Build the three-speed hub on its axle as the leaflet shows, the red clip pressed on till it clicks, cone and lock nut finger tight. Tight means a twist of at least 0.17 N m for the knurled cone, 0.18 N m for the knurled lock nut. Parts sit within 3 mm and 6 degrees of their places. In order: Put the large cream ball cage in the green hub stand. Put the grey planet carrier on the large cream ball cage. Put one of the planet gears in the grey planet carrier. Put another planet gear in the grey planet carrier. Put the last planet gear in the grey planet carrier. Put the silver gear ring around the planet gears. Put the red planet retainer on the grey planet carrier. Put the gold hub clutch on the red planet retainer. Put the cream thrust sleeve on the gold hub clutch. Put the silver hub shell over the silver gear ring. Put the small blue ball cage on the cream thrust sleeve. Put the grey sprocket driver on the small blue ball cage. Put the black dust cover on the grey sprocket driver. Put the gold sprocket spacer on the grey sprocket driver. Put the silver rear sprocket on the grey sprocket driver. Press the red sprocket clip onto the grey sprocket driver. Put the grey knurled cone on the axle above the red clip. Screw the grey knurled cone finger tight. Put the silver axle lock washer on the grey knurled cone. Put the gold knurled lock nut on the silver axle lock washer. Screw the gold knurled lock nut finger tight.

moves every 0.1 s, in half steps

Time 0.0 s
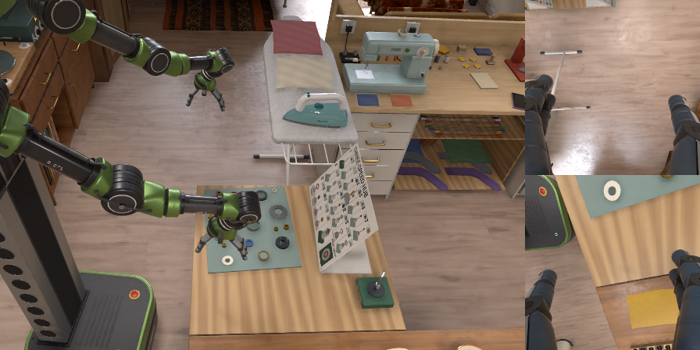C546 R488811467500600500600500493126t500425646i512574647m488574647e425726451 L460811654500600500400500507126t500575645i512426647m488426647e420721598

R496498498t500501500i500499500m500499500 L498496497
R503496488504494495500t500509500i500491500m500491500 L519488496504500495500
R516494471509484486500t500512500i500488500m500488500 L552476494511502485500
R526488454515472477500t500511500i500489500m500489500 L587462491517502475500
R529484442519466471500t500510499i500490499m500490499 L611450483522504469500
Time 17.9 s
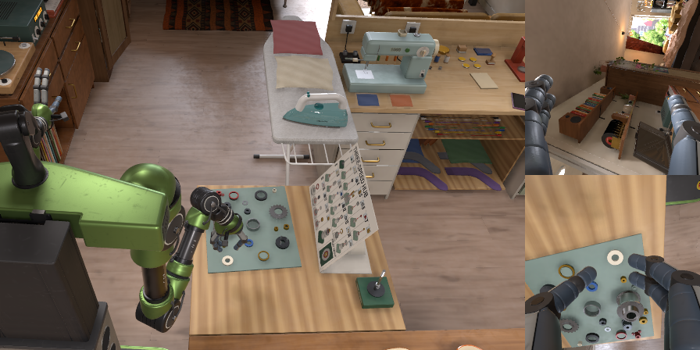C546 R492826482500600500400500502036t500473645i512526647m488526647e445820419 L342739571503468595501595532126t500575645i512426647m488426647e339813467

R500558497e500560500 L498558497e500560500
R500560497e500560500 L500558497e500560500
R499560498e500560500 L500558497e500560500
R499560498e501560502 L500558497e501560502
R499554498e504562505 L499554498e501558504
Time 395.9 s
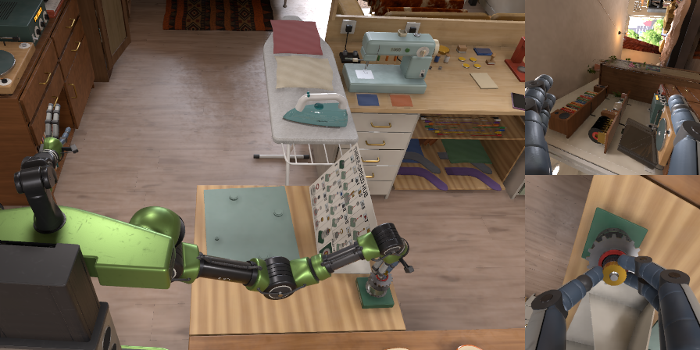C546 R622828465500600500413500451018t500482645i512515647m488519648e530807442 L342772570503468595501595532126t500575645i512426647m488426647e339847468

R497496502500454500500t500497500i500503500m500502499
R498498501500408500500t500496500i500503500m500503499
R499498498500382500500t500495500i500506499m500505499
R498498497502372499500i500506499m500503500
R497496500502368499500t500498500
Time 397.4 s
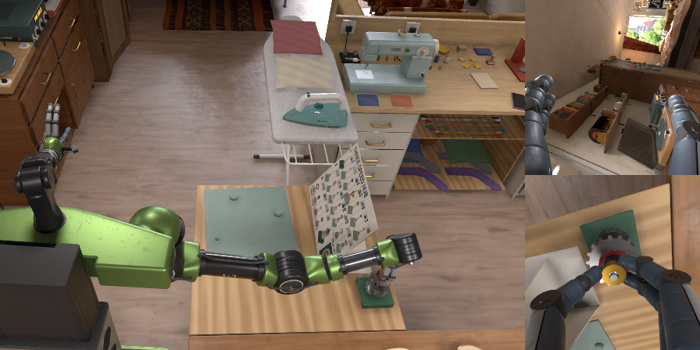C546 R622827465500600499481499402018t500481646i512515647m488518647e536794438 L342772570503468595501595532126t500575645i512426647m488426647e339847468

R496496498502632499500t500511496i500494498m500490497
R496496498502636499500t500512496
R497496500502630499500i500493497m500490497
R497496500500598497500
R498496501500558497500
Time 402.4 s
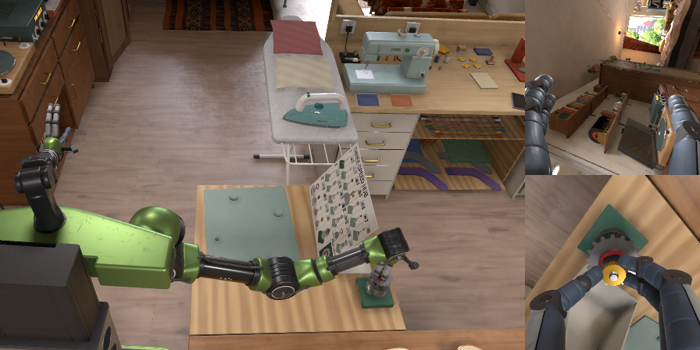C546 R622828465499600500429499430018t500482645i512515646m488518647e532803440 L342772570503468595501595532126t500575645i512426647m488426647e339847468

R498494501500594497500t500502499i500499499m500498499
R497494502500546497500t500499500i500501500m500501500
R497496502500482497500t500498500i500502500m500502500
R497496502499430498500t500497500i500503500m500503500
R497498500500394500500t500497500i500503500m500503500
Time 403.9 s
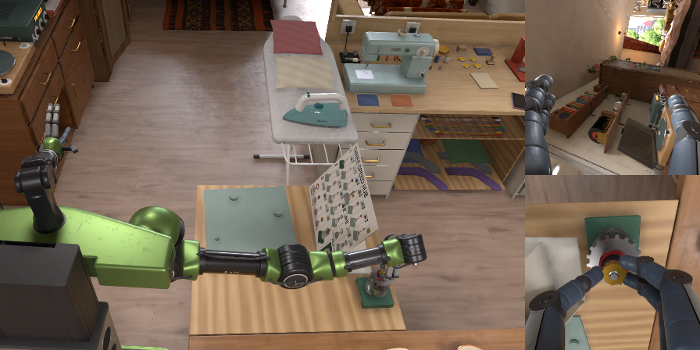C546 R622827465500600500508500400018t500482644i512516646m488517647e539785438 L342772570503468595501595532126t500575645i512426647m488426647e339847468

R499496498500602500500t500506499i500495499
R499496498500620500500t500505499i500496499
R499496498502630499500m500494498
R497496500502634499500
R497496500502636499500
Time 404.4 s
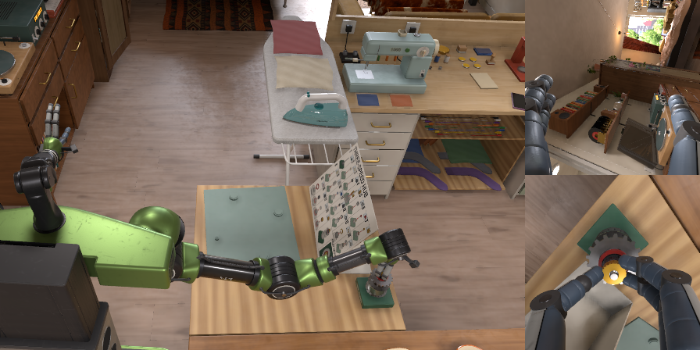C546 R622827465499600500435499424018t500482645i512515646m488517647e532802439 L342772570503468595501595532126t500575645i512426647m488426647e339847468

R497496500502614499500t500503499i500498499m500497499
Rt500500499i500499500m500501500
R497496500500514497500t500498500i500501500m500502500
R498498501499452498500t500497500i500503500m500503500
R497498500499406498500t500496501i500504500m500503500
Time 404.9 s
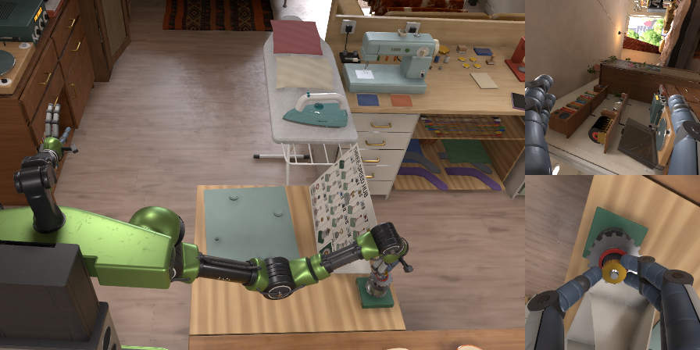C546 R622827465500600500418500443023t500479645i512518647m488520647e530807442 L342772570503468595501595532126t500575645i512426647m488426647e339847468

R497498500500382500500t500497500i500504500m500503500
R497498500500372500500
R497496500502368499500t500499500i500503500m500502500
R497496500503374500500t500504501i500495500m500494500
R497494500503388500500t500503501i500495500m500494500
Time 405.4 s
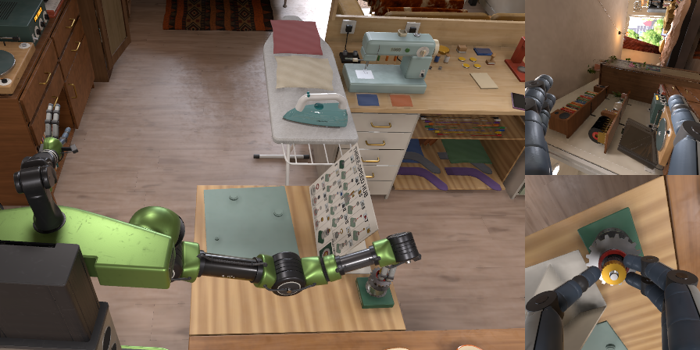C546 R622828465500600499478499402027t500478645i512521647m488522647e536795438 L342772570503468595501595532126t500575645i512426647m488426647e339847468

R497494500503402500500t500504500i500495500
R497494500503428500500t500505500i500495500m500499500
R497496500503476500500t500506500i500495500
R496496498502524499500t500501499i500499499m500497499
R496498498502562499500t500505498i500496498m500493498
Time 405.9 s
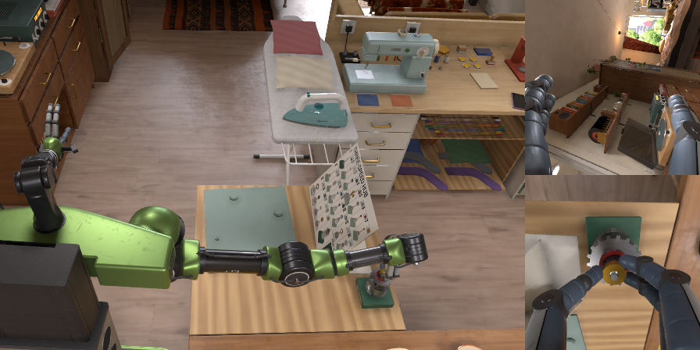C546 R622827465500600500512500401019t500481646i512516647m488519647e540782438 L342772570503468595501595532126t500575645i512426647m488426647e339847468

R496498498500592500500t500508496i500494497m500491497
R496496498500612500500i500495498
R497496500500626500500
R497496500502632499500t500509497i500495498m500491497
R497496500502636499500t500510497i500494498m500490497
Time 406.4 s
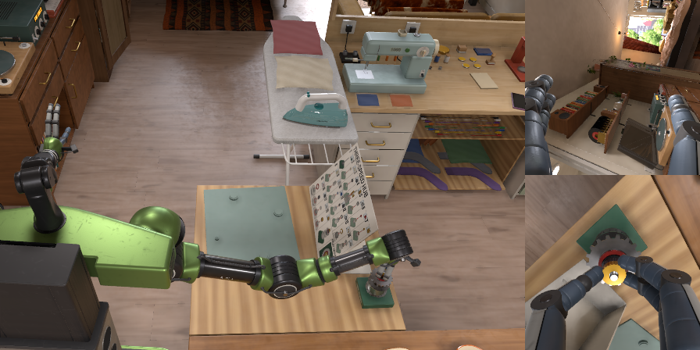C546 R622828465499600499442499418017t500482645i512515646m488518647e533801439 L342772570503468595501595532126t500575645i512426647m488426647e339847468

R497496500503630498500t500510496i500493498
R498496501502598496500
Ri500494498
hold
R498494501499510498500
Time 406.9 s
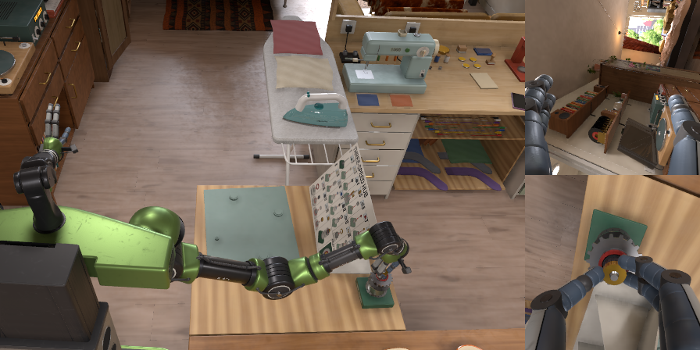C546 R622828465500600501410501457017t500483645i512515646m488518647e529808442 L342772570503468595501595532126t500575645i512426647m488426647e339847468

hold
hold
Rt500509497m500489496
R497496502500498500500t500507497i500495498m500491497
R497496502500496500500t500502499i500498499m500497499
R497496502500486500500t500499500i500501500m500501500
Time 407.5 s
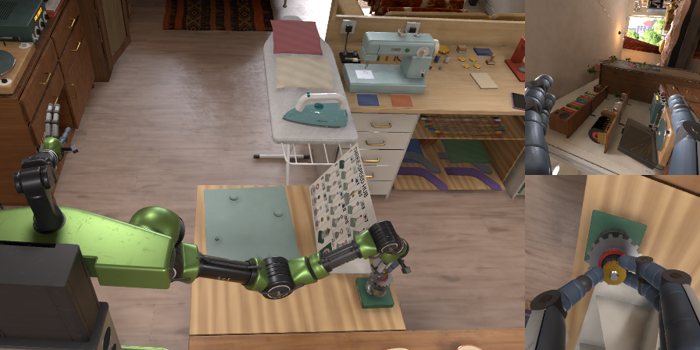C546 R622828465500600500409500458018t500482645i512515646m488519647e529808442 L342772570503468595501595532126t500575645i512426647m488426647e339847468

R497496502500454500500t500498500i500502500m500502500
R497496502500418500500t500497500i500503500m500503500
R497496502500388500500t500496500i500504500m500504500
R497496500500374500500t500496500i500506500
R499496498502368499500i500505500
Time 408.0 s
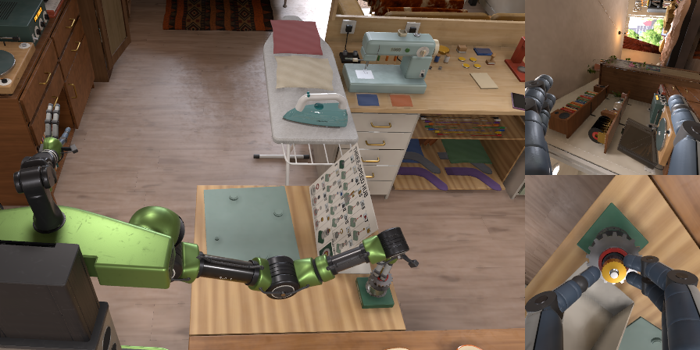C546 R622828466500600499447499415029t500477645i512522647m488523647e532803440 L342772570503468595501595532126t500575645i512426647m488426647e339847468

R499496498503370500500t500504500i500496500m500494499
R499496498504382499500t500504500i500495500
R497496500504396499500t500504500m500493499
R497496500503410500500t500504501i500495500m500495500
R497494500502452499500t500499500i500495500m500501500
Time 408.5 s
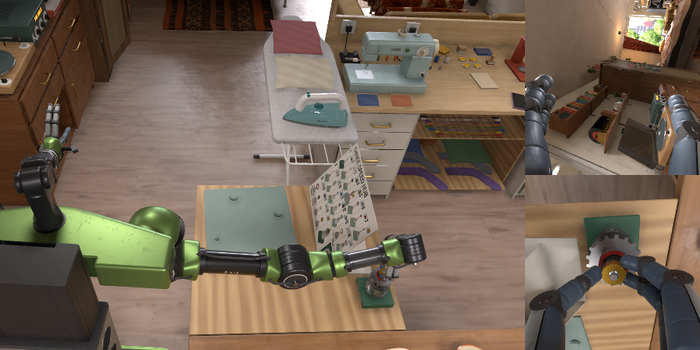C546 R622828465500600500516500401020t500481646i512517647m488517647e539785438 L342772570503468595501595532126t500575645i512426647m488426647e339847468

R497494500502502499500i500495500m500501500
R497498500502546499500t500501500i500499500m500498500
R497498500500578500500t500506499i500497499m500494499
R496498498500602500500t500509498i500495498m500492498
R496498498500620500500t500511496i500493497m500491496
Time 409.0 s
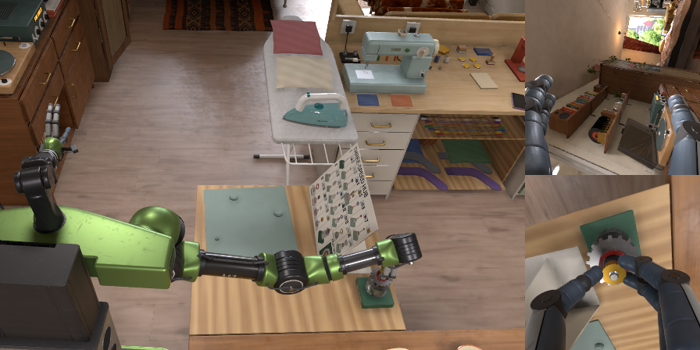C546 R622827465500600499481499402018t500481646i512515647m488518647e537792438 L342772570503468595501595532126t500575645i512426647m488426647e339847468

R496498498502630499500t500511496i500492497m500490496
R497496500502634499500t500511496
R497496500502636499500
R497496500502614499500t500505499i500496499m500495499
Rt500499500i500499500m500500501
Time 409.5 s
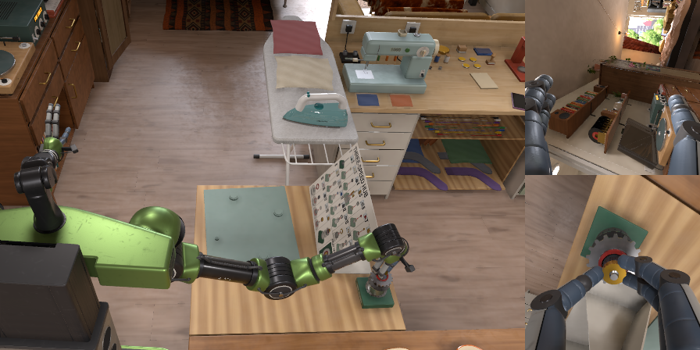C546 R622827465499600500415499448018t500481645i512515647m488517647e530806441 L342772570503468595501595532126t500575645i512426647m488426647e339847468

R498496501500514497500t500498500i500501500m500502500
R497498502499454498500t500497500i500503500m500503500
R497498502499408498500t500497499i500504499m500504499
R498498501500382500500t500496500i500507500m500504500
R499496498502370499500i500507500
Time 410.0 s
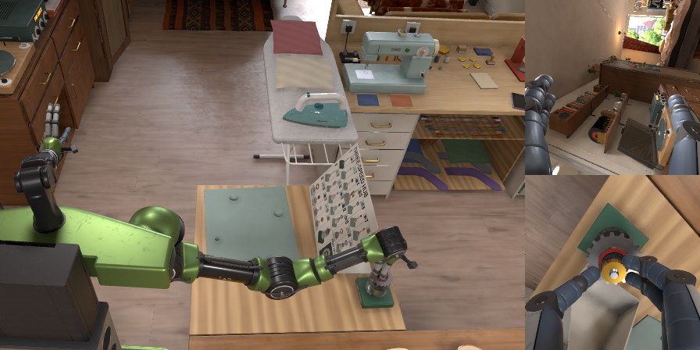C546 R622828466500600499439499420028t500477645i512520647m488522647e531804440 L342772570503468595501595532126t500575645i512426647m488426647e339847468

R499494498503368500500m500502500
R499494498503374500500t500504500i500495500m500494500
R497496500503388500500i500495500
R497496500503402500500t500505500i500495500
R496496501503428498500t500505500i500495500m500499499
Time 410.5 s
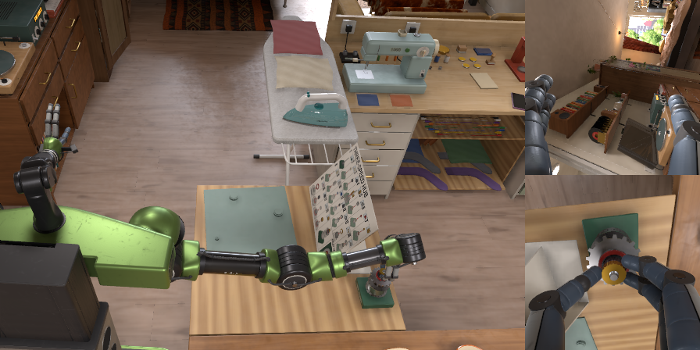C546 R622828465500600499511499401021t500480645i512518647m488519647e539786438 L342772570503468595501595532126t500575645i512426647m488426647e339847468

R497496500502478499500t500505500i500495500
R496496498502524499500t500499500i500495500
R496496498500562500500t500502499i500498499m500497499
R496496498500590500500t500506497i500496498m500493498
R496498498500612500500t500511496i500494497m500490497
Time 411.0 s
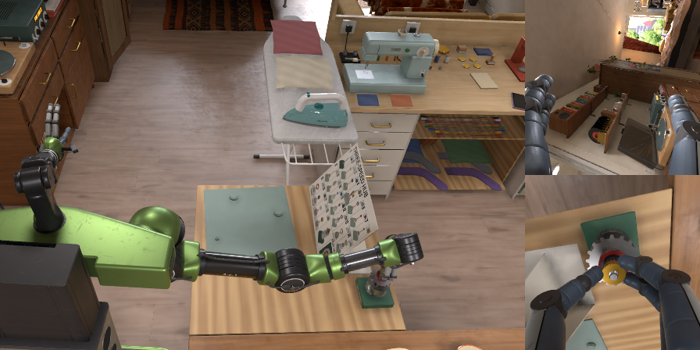C546 R622827465500600499489499401018t500482645i512515646m488519647e538790438 L342772570503468595501595532126t500575645i512426647m488426647e339847468

R497498500502626499500t500512496m500490497
R497496500502634499500i500494498
R497496500503636498500
R497496500503630498500t500508497i500496498m500493498
R497496500502594496500t500503499i500498499m500498499
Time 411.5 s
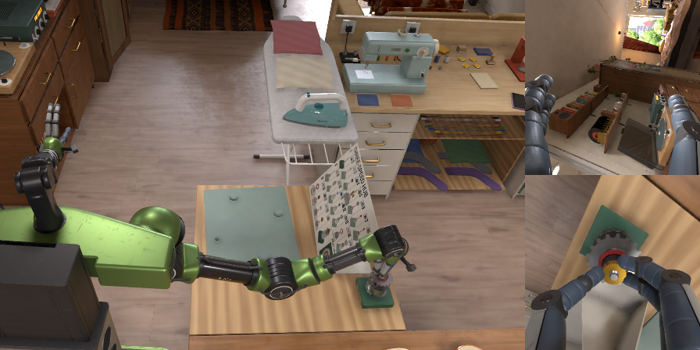C546 R622827465499600500418500443017t500483645i512515646m488518646e531805441 L342772570503468595501595532126t500575645i512426647m488426647e339847468

R498496501500546497500t500499500i500501500m500501500
R498496501499482498500t500498500i500502500m500502500
R497496502500428500500t500497500i500503500m500503500
R497496500500392500500t500496500i500504500m500504500
R497498500500374500500m500502500
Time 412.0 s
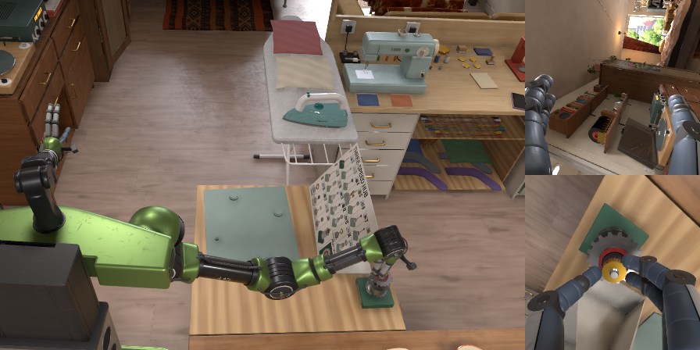C546 R622828465499600500433499426026t500479645i512519646m488523647e531805440 L342772570503468595501595532126t500575645i512426647m488426647e339847468

R499496498502368499500i500502500
R497496500502370499500t500504500i500496500m500495500
R497496500504382499500
R497496500503396500500m500495500
R497496500503410500500t500504500i500495500m500495500
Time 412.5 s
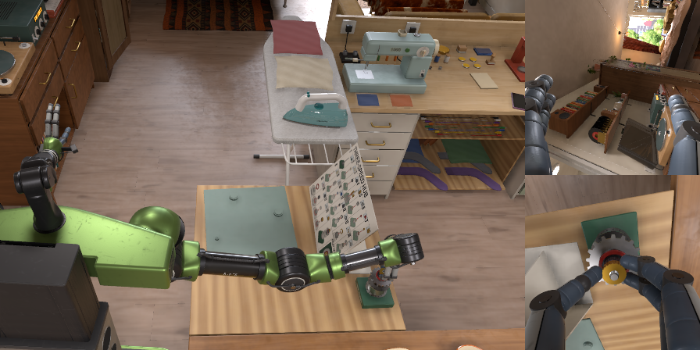C546 R622828466500600499505499400020t500481645i512517647m488519647e538789438 L342772570503468595501595532126t500575645i512426647m488426647e339847468

R497496500502452499500t500502499i500498499m500498499
R496496498502502499500t500506498i500495498m500496498
R496496498502544499500t500508497i500495498m500494498
R496496498500578500500t500507497m500495498
R496496498500602500500m500494498
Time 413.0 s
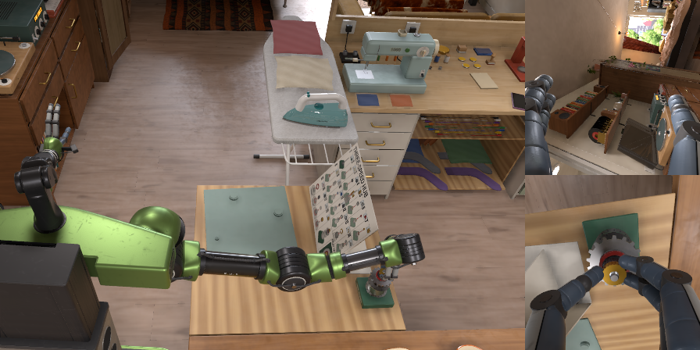C546 R622828465500600499496499400018t500482645i512516646m488518647e538788438 L342772571503468595501595532126t500575645i512426647m488426647e339847468

R496496498500620500500t500507498i500495499m500493498
R496494498502630499500t500509497i500494498m500492497
R496494498502634499500t500510497
R497496500502636499500i500494498
R497494500502614499500t500505498i500497499m500496499
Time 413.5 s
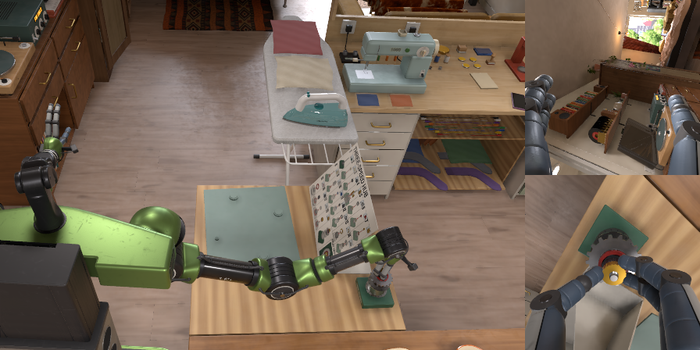C546 R622828465499600500423499436017t500482645i512515646m488518646e531804440 L342772570503468595501595532126t500575645i512426647m488426647e339847468

Rt500499500i500501500m500500501
R497494502500514497500t500498500i500502500m500502500
R497496502500454497500t500497500i500503500m500503500
R498498501499408498500t500497500i500503500m500504500
R499498498499382498500t500497500i500503500m500503500
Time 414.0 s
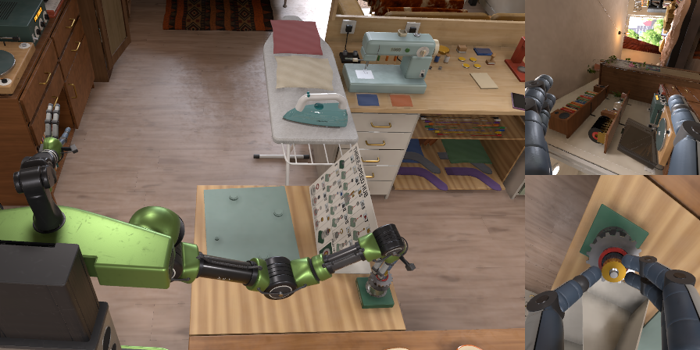C546 R622827465499600499427499431026t500478645i512519647m488522647e530806441 L342772570503468595501595532126t500575645i512426647m488426647e339847468

R499498498502372499500t500499500
R497496500502368499500i500502500
R497496500503376500500t500504500i500495500m500495500
R497494500503388500500i500495500
R497494500503402500500t500504501i500495500m500495500
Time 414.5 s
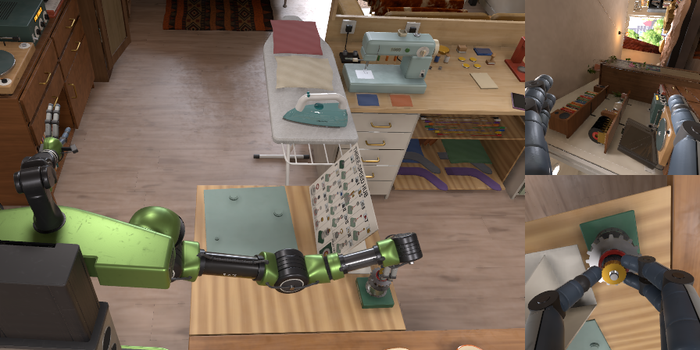C546 R622828465500600499500499400021t500480645i512518647m488519647e537791438 L342772570503468595501595532126t500575645i512426647m488426647e339847468

R497494500503428500500t500501501i500499500m500494500
R496496498503478500500t500501499i500499499m500498499
R496496498502526499500t500504498i500496499m500496499
R497498500502562499500t500508497i500493498m500494497
R497498500500590500500t500507498i500495499
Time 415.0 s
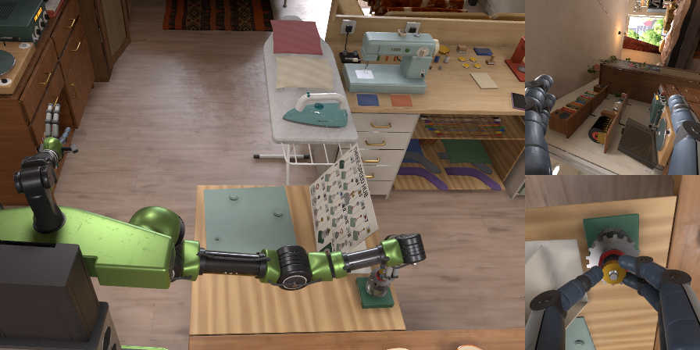C546 R622827465500600500502500400018t500482645i512515646m488517647e539786438 L342772570503468595501595532126t500575645i512426647m488426647e339847468

R497496500500612500500t500507498i500495499m500493498
R499496498502626499500
R499496498502632499500
R497496500502636499500i500495498
R497496500502630499500
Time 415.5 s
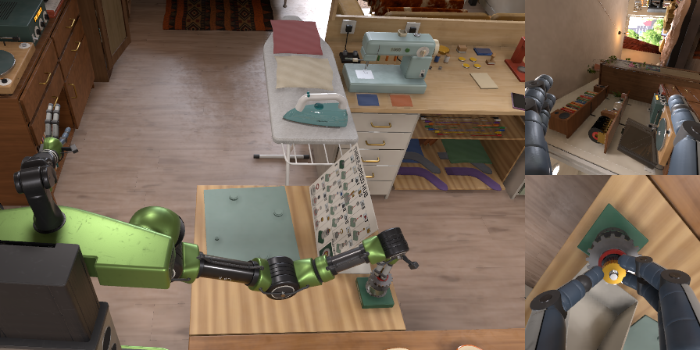C546 R622827465499600500428499430017t500482645i512515646m488517647e532803440 L342772570503468595501595532126t500575645i512426647m488426647e339847468

R498496501500598497500t500508497i500494498m500492497
Rt500509497i500493498m500492497
Rt500510497m500491497
hold
Rt500509497i500492497
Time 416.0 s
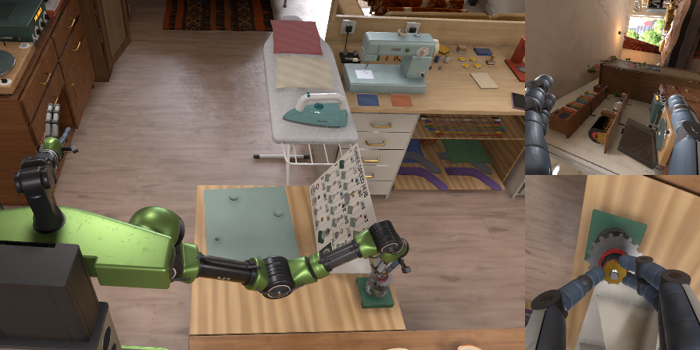C546 R622827465500600500409500458016t500483645i512515647m488517647e529808442 L342772570503468595501595532126t500575645i512426647m488426647e339847468

hold
Rt500506498i500494498m500493498
R498496501500496500500t500502499i500498499m500498499
R498496501500486500500t500499500i500501500m500501500
R497496500500454500500t500498500i500502500m500502500
R496498501500418500500t500497500i500503500m500503500
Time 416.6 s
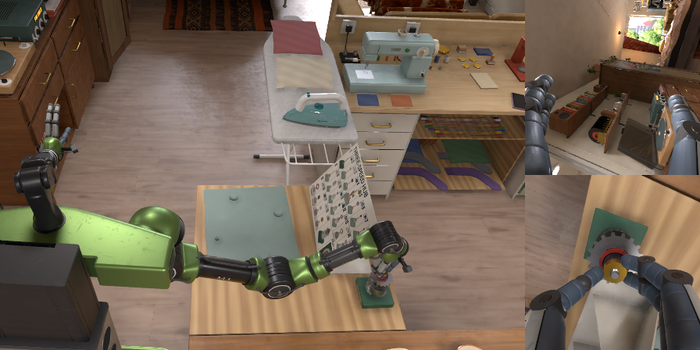C546 R622827465500600500414500449021t500481645i512518647m488519647e529807442 L342772570503468595501595532126t500575645i512426647m488426647e339847468

R497498500500388500500t500496500i500504500m500504500
R497498500501374502500t500495500i500506499m500504499
R499496498503368500500t500497500
R497496500503370500500t500504501i500495500m500494500
R497496500504382499500t500504500i500496500m500495500
